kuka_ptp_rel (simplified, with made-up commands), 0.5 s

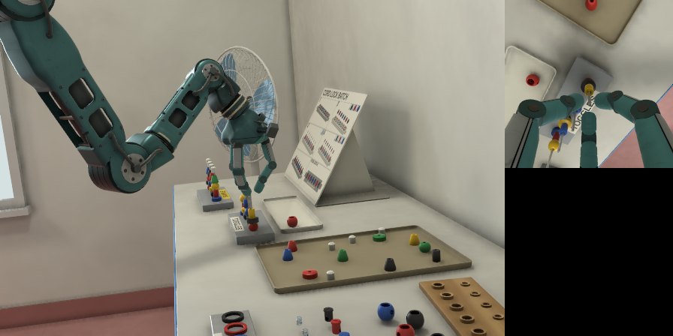R joints -31 20 109 -25 -97 -153, 469 177 895, -1 -4 -100, -99 12 1, 16, tips 0 -16 152, 14 8 152, -14 8 152. Torso joints 661. Base. Camera 182 -1030 1163, 23 96 -18, 96 -25 -9

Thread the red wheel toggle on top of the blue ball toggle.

PTP_REL {A1 4.85, A2 -0.04, A3 3.94, A4 -2.66, A5 -4.50, A6 1.34}
GRIP(33.2)
SET_thumb({thumb_x 0.0, thumb_y -5.3, thumb_z 0.0})
SET_index({index_x 3.4, index_y 1.7, index_z -0.1})
SET_middle({middle_x -3.5, middle_y 1.8, middle_z 0.0})
